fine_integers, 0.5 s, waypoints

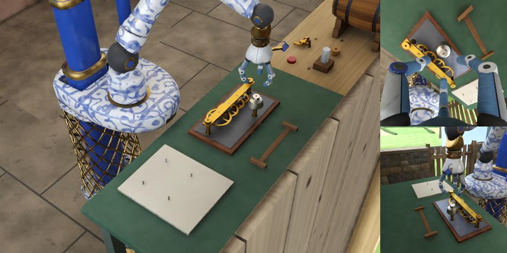R 463 246 1020, 0 0 -100, 33 -95 0, 60, tips 0 -37 147, 33 19 146, -33 19 146. Base. Camera 1107 -922 2094, -45 55 -70, 79 61 -4
46307,24553,102018,-30978,-5198,-27,5952,0,-3750,14682,3301,1884,14619,-3270,1891,14644,0,0,0

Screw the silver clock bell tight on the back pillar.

done
